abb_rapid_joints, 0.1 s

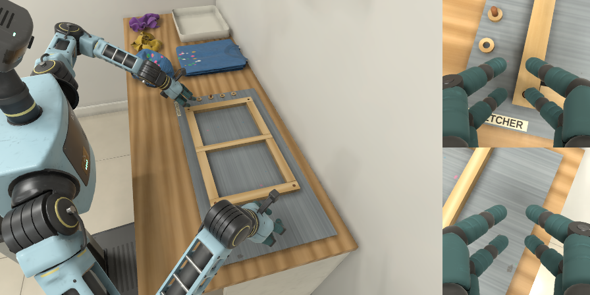R joints 17 49 1 120 -123 86 -83, 522 -300 158, 59 21 -78, 33 -94 -1, 18, tips 19 -17 131, 19 17 131, -19 17 131, -19 -17 131. L joints 98 89 -117 128 -138 52 -25, 483 357 68, 63 7 -78, 13 -99 1, 18, tips 19 17 131, 19 -17 131, -19 -17 131, -19 17 131. Torso joints 622. Base. Camera 300 -558 798, 23 63 -75, 94 -33 1
T_ROB_R: MoveAbsJ [16.8,48.9,0.6,120.3,-123.4,86.1,-83.4], vmax, fine, tool0;
T_ROB_R: g_MoveTo 17.7;
T_ROB_R: Set_thumb [18.6,-16.7,131.4];
T_ROB_R: Set_index [18.6,17.2,131.4];
T_ROB_R: Set_middle [-18.6,17.0,131.2];
T_ROB_R: Set_ring [-18.6,-16.7,131.4];
T_ROB_L: MoveAbsJ [98.5,88.8,-117.1,127.8,-137.5,52.3,-25.4], vmax, fine, tool0;
T_ROB_L: g_MoveTo 17.7;
T_ROB_L: Set_thumb [18.6,16.7,131.3];
T_ROB_L: Set_index [18.6,-17.2,130.6];
T_ROB_L: Set_middle [-18.6,-17.4,131.1];
T_ROB_L: Set_ring [-18.6,17.3,131.3];
Set_torso [622.4];
Set_base [0.0,0.0,0.0];

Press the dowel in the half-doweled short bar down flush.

T_ROB_R: g_MoveTo 17.4;
T_ROB_R: Set_index [18.6,16.9,131.3];
T_ROB_R: Set_middle [-18.6,16.9,131.5];
T_ROB_R: Set_ring [-18.6,-16.6,131.4];
T_ROB_L: MoveAbsJ [97.3,88.4,-117.9,126.7,-139.2,50.7,-24.4], vmax, fine, tool0;
T_ROB_L: g_MoveTo 17.9;
T_ROB_L: Set_thumb [18.6,16.6,131.3];
T_ROB_L: Set_index [18.6,-17.4,130.5];
T_ROB_L: Set_middle [-18.6,-17.3,131.1];
T_ROB_L: Set_ring [-18.6,17.2,131.4];
